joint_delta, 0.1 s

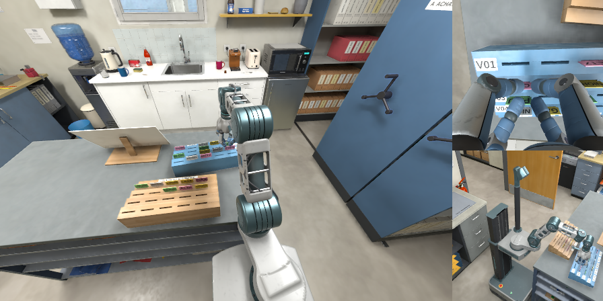R joints -14 7 24 82 0 73 -44, 645 96 157, 1 0 -100, 63 78 1, 21, tips 0 -20 158, 20 0 158, 0 20 158, -20 0 158. Torso joints 588. Base. Camera 22 155 704, 71 -6 -70, -9 -100 0

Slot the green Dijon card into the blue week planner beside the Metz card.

R452504449559496497552500t500500500m500501500r500500500 B500500500
